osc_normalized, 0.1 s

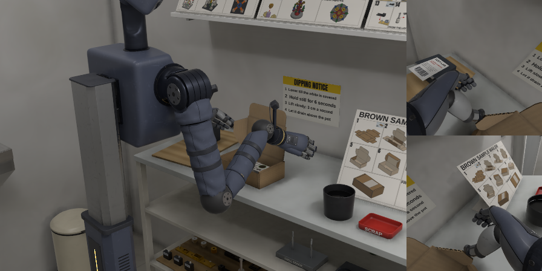R 561 -209 145, 65 47 -60, 54 -84 -8, 60, tips 14 10 125, 21 85 125, 4 85 125, -13 85 121, -27 86 110. L 552 136 145, 67 -44 -60, -50 -86 8, 59, tips 14 -11 124, 21 -84 126, 4 -85 125, -13 -86 121, -27 -87 109. Base. Camera -806 -1396 878, 58 73 -36, 77 -63 -4

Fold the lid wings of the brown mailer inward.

[-0.028, 0.033, 0.007, -0.009, -0.001, -0.024, -0.29, 0.000, 0.000, 0.000, 0.000, 0.000, 0.000, 0.000, 0.000, 0.000, 0.000, 0.000, 0.000, 0.001, -0.007, -0.001, -0.028, -0.036, 0.004, 0.007, 0.003, 0.024, -0.28, 0.000, 0.000, 0.000, 0.000, 0.000, 0.000, 0.000, 0.000, 0.000, 0.000, 0.000, 0.000, 0.000, 0.000, 0.000, 0.000, 0.000, 0.000]
